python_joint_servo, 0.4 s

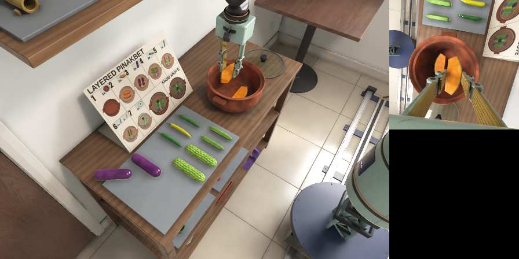R joints 1 40 109 0 30 -92, 762 -7 927, 0 0 -100, 100 2 0, 47. Torso joints 156. Camera 358 786 1703, 35 -47 -81, -81 -59 -1
arm.servo_j([0.009, 0.706, 1.907, 0.001, 0.527, -1.604])
arm.gripper.move(0.047)
torso.move(0.156)

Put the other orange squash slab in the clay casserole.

arm.servo_j([0.007, 0.807, 1.919, 0.002, 0.414, -1.603])
arm.gripper.move(0.035)
